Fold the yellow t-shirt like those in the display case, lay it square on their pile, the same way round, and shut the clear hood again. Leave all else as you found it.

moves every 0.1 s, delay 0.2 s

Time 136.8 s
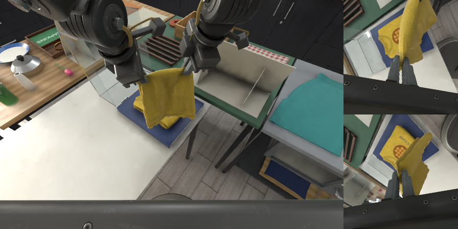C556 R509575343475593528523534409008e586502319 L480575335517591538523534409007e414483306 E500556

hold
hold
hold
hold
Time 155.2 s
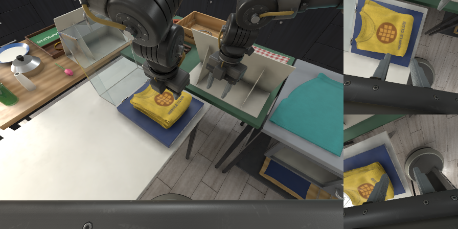C556 R541605349494600496571501429054e595516323 L497588336507595530581512442042e436497320 E500556

R523498488501508498506e518495490 L473465522502500505497e483477482
R523499487500508499500 L472465524502500505500e485477480
R524500487500508500506 L471465526502500505500e488477479
R524500487500508500500 L470466528502500505500e490481482
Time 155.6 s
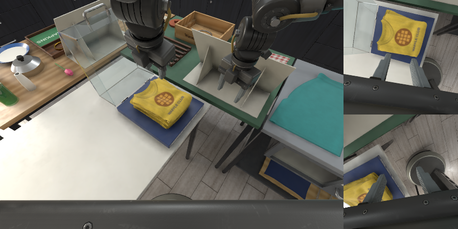C556 R550604345499600500561500421066e602514319 L486574344501595532579519442040e428488313 E500556

R523500487500508500506 L469468530502500505500e493484484
R523500486500508500500 L467471531502499505500e497484483
R522500485500508500507 L467473532502500505500e500486485
R523501484499508500500 L467476532502500505500
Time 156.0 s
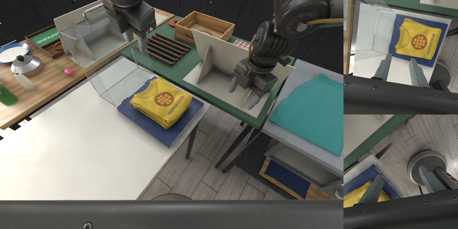C556 R560604339499600500551500414078e612514314 L473560356494594534578526443039e423480306 E500556

R523501485499507499506 L468480532502500505500
R523501485500506499500 L468486532502500505500
R522500485500506500506 L468490533502500504500
R522500484500505500500 L468495532502500503500
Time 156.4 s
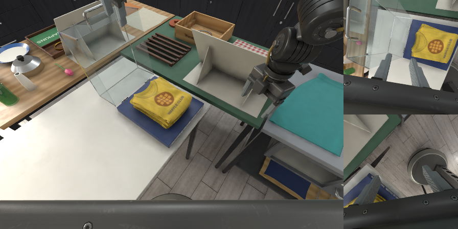C556 R570605333500600500541500409091e621515308 L460550369488592536576532443039e423477302 E500556

R522500484500505500506 L467497532502500503497
R521500484499505500500 L468500531502500504500
R521500484499506500505 L469502530501500504500
R520500485500505500500e515501480 L472504529501499503500
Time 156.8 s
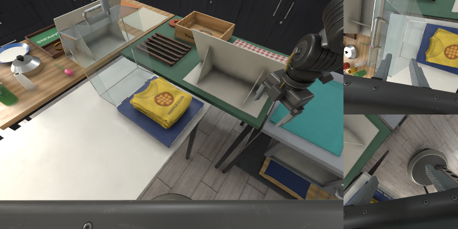C556 R579605326500600500534501406103e631517299 L446547383484591538574537444036e422479305 E500556

R517500487500504500500e513500482 L476504525502499502500e499516514
R512499490500503499500e509501488 L482503518502500502500
R508499493e506500492 L486503513
R504499497500501500500e502497495 L493501507
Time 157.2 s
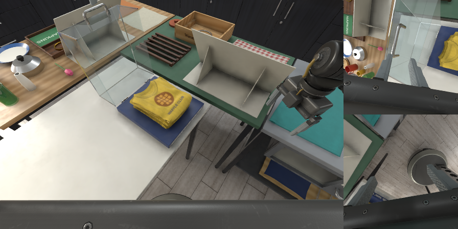C556 R587605320499600500527500404108e638518291 L434548395479590539573541445036e423485310 E500556

L498500502
hold
hold
L500504501
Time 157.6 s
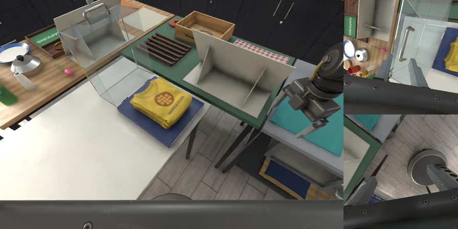C556 R590605318500600500525500403108e640518288 L431549398479589540572542445036e424487312 E500556

L499509503500500500496
L498514505
L498517506500500500495e493514510
L498519507
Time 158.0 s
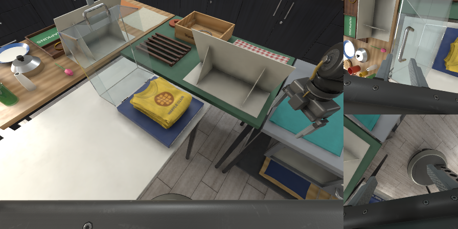C556 R590605318500600500525500403108e640518288 L431550399479589540572542445036e423488313 E500556

L497518508
L496518508
L496517507
L497513506500500500497
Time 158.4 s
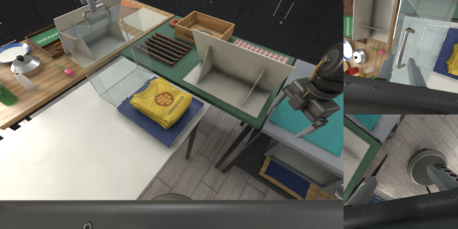C556 R590605318500600500525500403108e640518288 L430557401479589540572542445031e421493316 E500556

L498510504500500500497
L498505502
R500500499
hold
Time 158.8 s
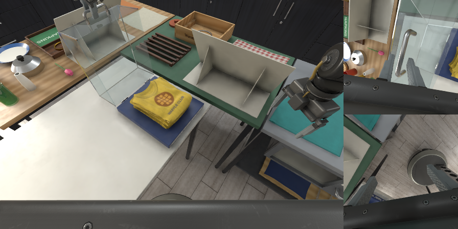C556 R590605318500600500525500403108e640518288 L429564404479589540572542445028e421497319 E500556

hold
L500500500500500500494
hold
L500500500500500500494
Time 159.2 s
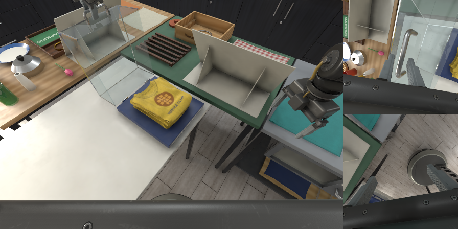C556 R590605318500600500525500403108e640518288 L428564404479589540572542445028e421498319 E500556

hold
L500500499500500500495
hold
L501500499500500500497
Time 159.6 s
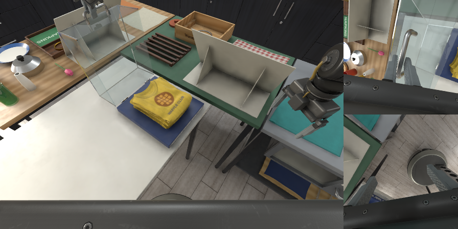C556 R590605318500600500525500403108e640518288 L428564404479589540572542445016e421498319 E500556

hold
L501500499500500500497
hold
hold
L504499497500500499500
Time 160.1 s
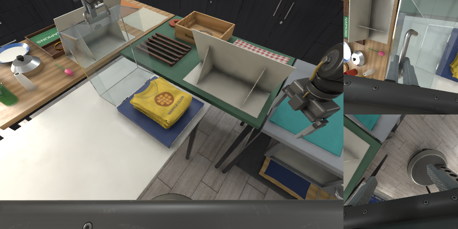C556 R590605318500600500525500403108e640518288 L428564404478589540572542445010e421497319 E500556

L508497494
L514495489
L519494486499500498500
L523493482
L526494481499500497500
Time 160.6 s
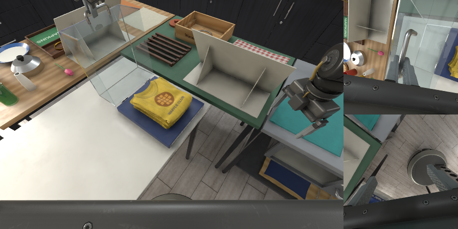C556 R590605318500600500525500403108e640518288 L430563403479589540572542444010e421496318 E500556

L527495480
L527496480499500497500
L527498479498500497500
L527499480
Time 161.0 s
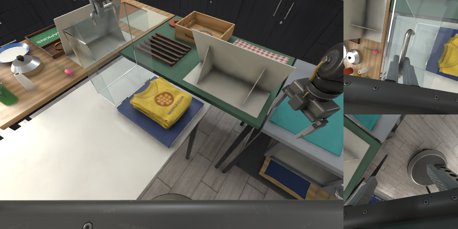C556 R590605318500600500525500403108e640518288 L440560395481590539573540444010e422492316 E500556

L527500480499500497500
L528501480499500497500e507492494
L527503480498500497500e509492494
L527503480
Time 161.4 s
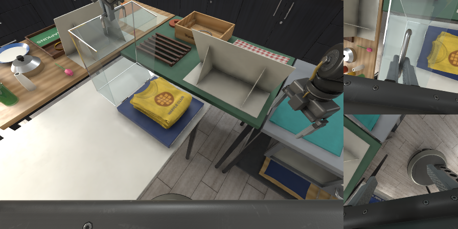C556 R590605318500600500525500403108e640518288 L451559387483591538573537443010e424489314 E500556

L527505481498500497500
L526505481
L526506481499500497500
L525508482e509496498
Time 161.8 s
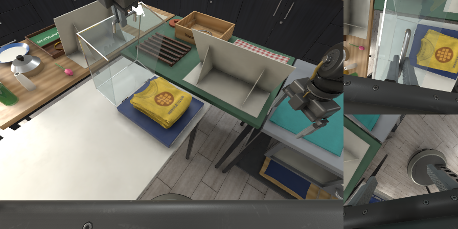C556 R590604318500600500525500403108e640518288 L461560379486592536575534443010e427486312 E500556

L526509482499500497500e512493496
L525510482498500497500e512496497
L525511482
L524512483499500498500
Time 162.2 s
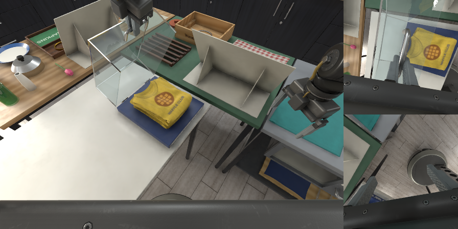C556 R590605318500600500525500403108e640518289 L472563371488593535575531442010e431485311 E500556

L524513483499500497500
L524514483498500497500
L523515483
L523516484499501498500
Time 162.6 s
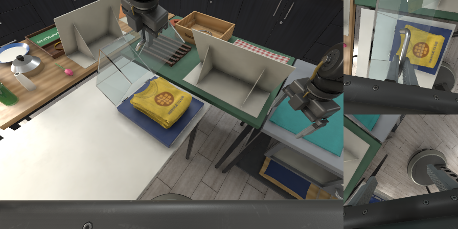C556 R590605318500600500525500403108e640518288 L482567363491594534576528442010e436485311 E500556

L523517484499501498500
L522518485499500498500
L521519485
L520519486
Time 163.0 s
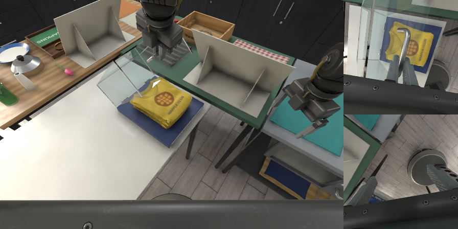C556 R590605318500600500525500403108e640518289 L491574356493594533577526441010e441488313 E500556

L520520486
L519521487500501499500
L519522488
L518523488
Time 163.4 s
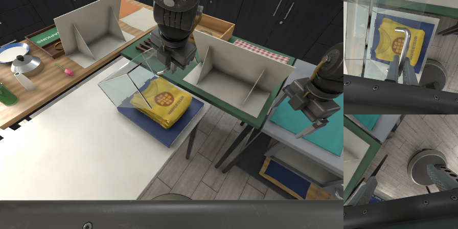C556 R590605318500600500525500403108e640518288 L498581351494594532577525442010e448492315 E500556

L517524488
L516524489e518513503
L515525490e517516505
L515525490499501499500e515521507
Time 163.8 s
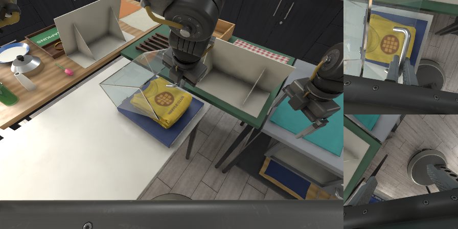C556 R590604318500600500525500403108e640518289 L506591344495594533577525442010e456498317 E500556

L514526491
L513527492
L511524493
L509521494500501500500
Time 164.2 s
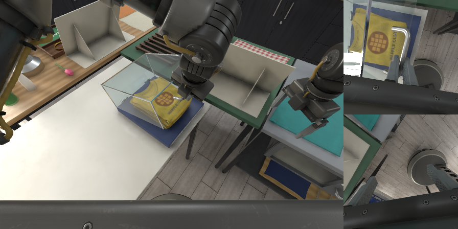C556 R590605318500600500525500403108e640518289 L512601340496594533577524441010e463506320 E500556

L507516496
L505511498
L503506499
hold
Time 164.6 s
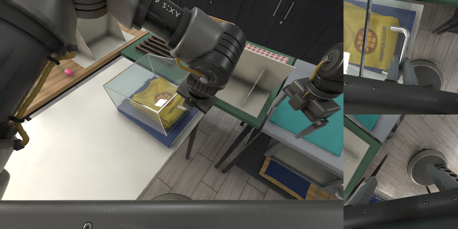C556 R590605318500600500525500403108e640518288 L516611337496594533577524441010e469512320 E500556

hold
L500499501
hold
L500501500
L501503499
L501505499
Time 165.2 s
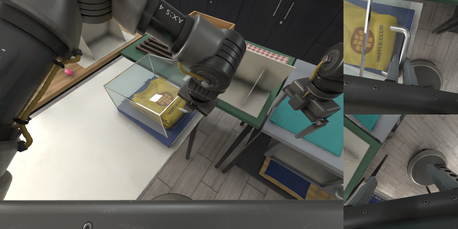C556 R590605318500600500525500403108e640518288 L517613336496594533577524441010e470514320 E500556

L501505498
L501505498
L501505498
L500505498
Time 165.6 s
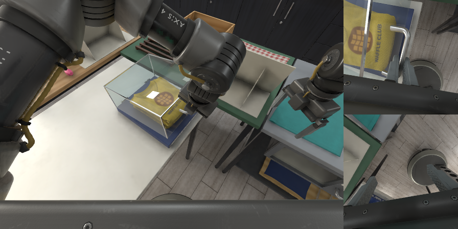C556 R590605318500600500525500403108e640518288 L517615336496594533577524441010e471515321 E500556

L500505498
L500505498
L500505498
L500506498
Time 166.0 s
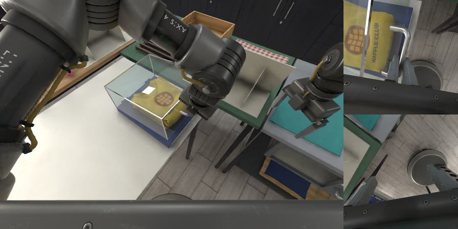C556 R590605318500600500525500403108e639518288 L518617335496594533577524441010e471517321 E500556

L500506497
L500506498
L500505498
L500505498
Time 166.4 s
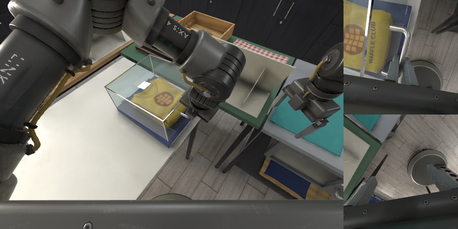C556 R590605318500600500525500403108e639518288 L518619335496594533577524441010e473518321 E500556

L500505497e499507503
L500505497e498509504
L499500500500500500500e500500500
L498497500
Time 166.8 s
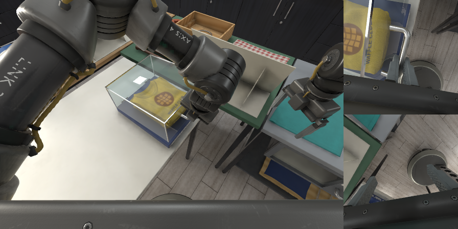C556 R590605318500600500525500403108e639518288 L519622334496594533577524441010e474521321 E500556

hold
hold
hold
hold
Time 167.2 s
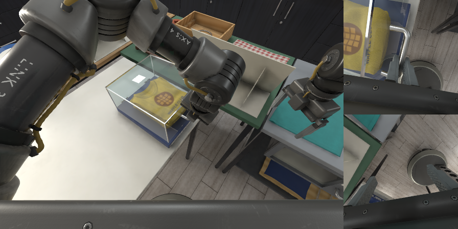C556 R590605318500600500525500403108e639518288 L519622334496594533578524442010e474521321 E500556

L498498499499501500500
L499500498
L499502497499501499500
L500504496
L500505496498501500500
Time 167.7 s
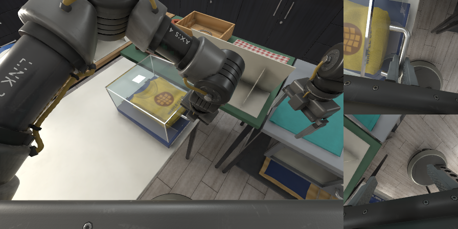C556 R590605318500600500525500403108e639518288 L519622334497594533577523441010e473521321 E500556

L500505496e499508503
L500505496e498510504
L500506496499501500500e498511504
L499498499500500500500e500497499
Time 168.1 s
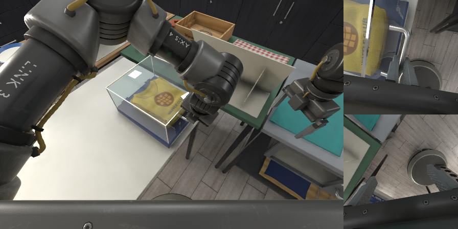C556 R590605318500600500525500403108e639518288 L520625334497595532578522441010e473523322 E500556

L498495499
hold
hold
hold
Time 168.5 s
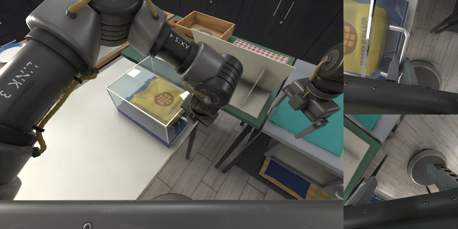C556 R590605318500600500525500403108e639518288 L520625334498595532578522441010e473524322 E500556

hold
L499500497499501500500
L499501497
L500503497
L500504497499501501500
L500504497
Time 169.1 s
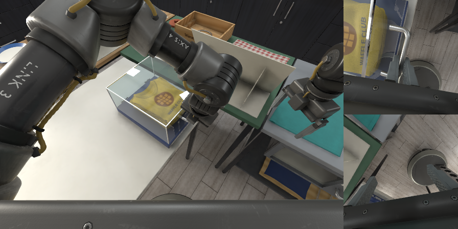C556 R590605318500600500525500403108e639518288 L520625333498595532578522441010e473524322 E500556

L500504497
L500504497
L500504497
L500504497
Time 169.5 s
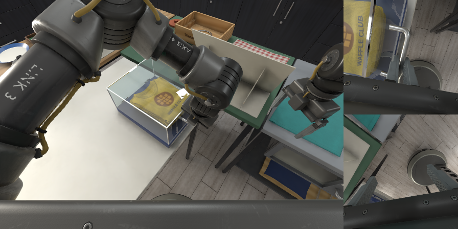C556 R590605318500600500525500403108e639518288 L520627333497595532578522441010e474526322 E500556

L500504497e498509503
Le497511504
L500502498
hold
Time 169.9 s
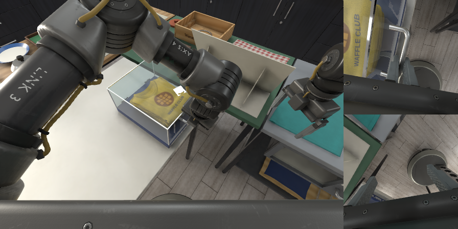C556 R590605318500600500525500403108e639518288 L521629333497595532578522441010e474528323 E500556

L499501498
hold
L499500498
hold
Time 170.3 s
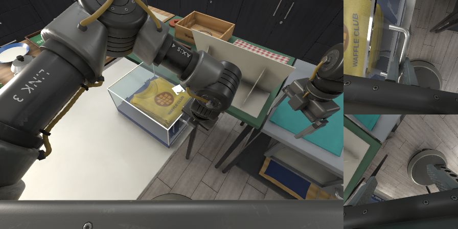C556 R590605318500600500525500403108e639518288 L521630333497595532578522441010e474530323 E500556

hold
L499500498499501500495
L499500498499501500517
hold
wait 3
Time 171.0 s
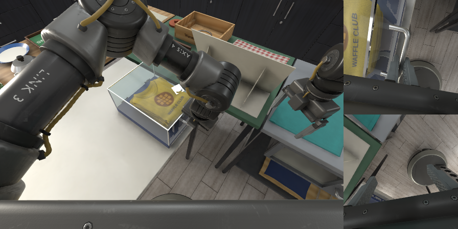C556 R590605318500600500525500403108e639518288 L521630333498595532577522441017e474530323 E500556

hold
L500498500
L500493498
L499486496
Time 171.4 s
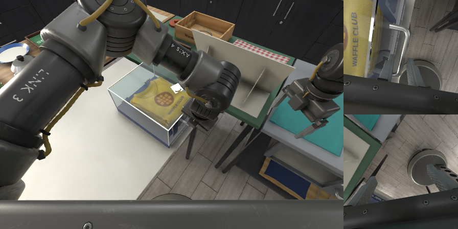C556 R590605318500600500525500403108e640518288 L521630332498595531577522440027e474530323 E500556

L499477494
L498470492500500500504
L492465490499501500500
L485464491498502500513e483464495
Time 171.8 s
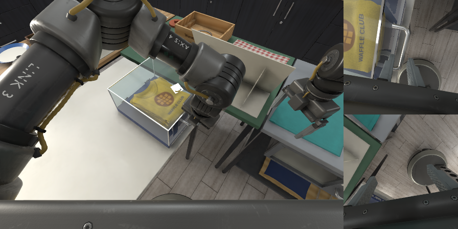C556 R590605318500600500525500403108e640518288 L521623331498595531577522440027e473526323 E500556

L476466492496503500500e473463497
L468469493494503501510e463469501
L464472493493504501500e456476503
L463475494493504500508e454481502
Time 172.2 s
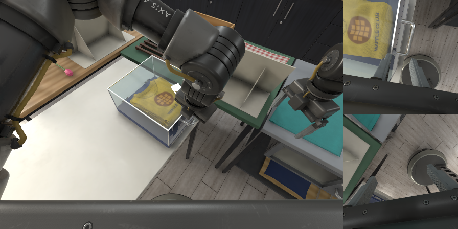C556 R590605318499600500525500403108e639518289 L513608327499596528575519437047e465512322 E500556

L460483493494503500500e453486503
L456491492494503501509
L455497491495503501500
L454498491496502500508
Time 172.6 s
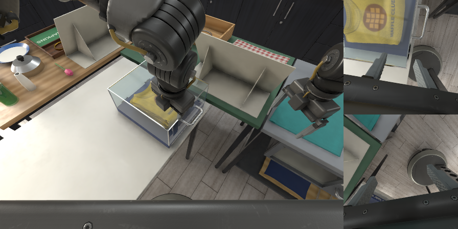C556 R590605318500600500525500403108e640518288 L499599324500598521572514432058e447504323 E500556

L454499492496502500500
L454499492495502501509
L454499491495503501500
L454498491495503501508e451499488
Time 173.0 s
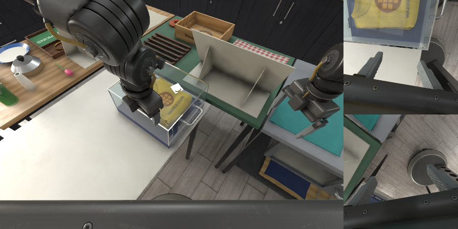C556 R590605318500600500525500403108e640518288 L480598321501599515569510429075e426503323 E500556

L454498491496502501500
L454498491496502500509
L455498491496503500500
L455498492495503501506
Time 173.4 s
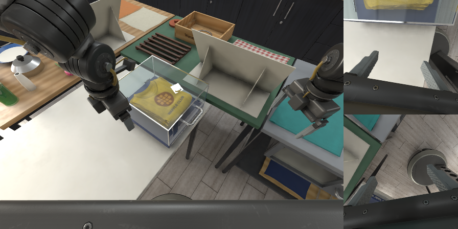C556 R590605318500600500525500403108e640518288 L459598317500600508566506425099e406504319 E500556

L458499492496502501500e458504477
L465499493497502500503e466500476
L473499494497501500500e475499480
L482499496498501501500
